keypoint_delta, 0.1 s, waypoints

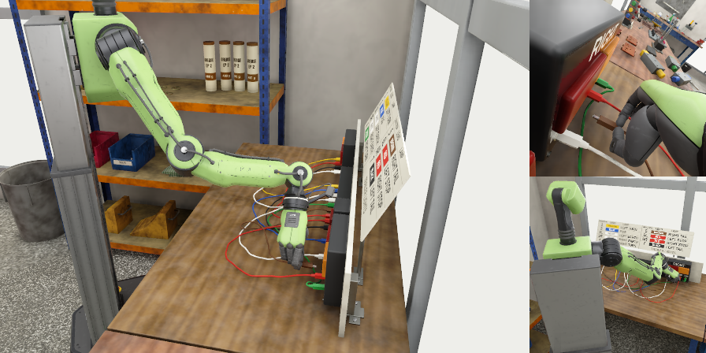R 85 661 854, 8 99 -7, -29 -4 -96, 0, tips 17 39 107, 19 54 109, 7 45 63, -10 43 56. Base. Camera 697, 0 44 90, 100 0 0

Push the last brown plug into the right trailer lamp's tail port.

R510499496502499505502500505t501507497i501494497r500500500 B500500501
